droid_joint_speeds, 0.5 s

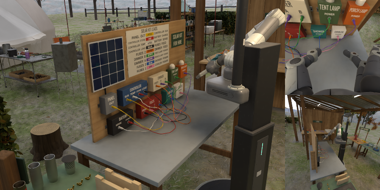R joints 102 52 65 142 -1 -17 27, 517 -184 269, 77 12 -62, 21 -98 7, 70, tips 0 -48 175, 30 122 159, 0 45 177, -30 125 157. Torso joints 896. Base. Camera -923 1364 851, 78 -53 -33, -57 -82 -4

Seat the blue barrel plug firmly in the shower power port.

done
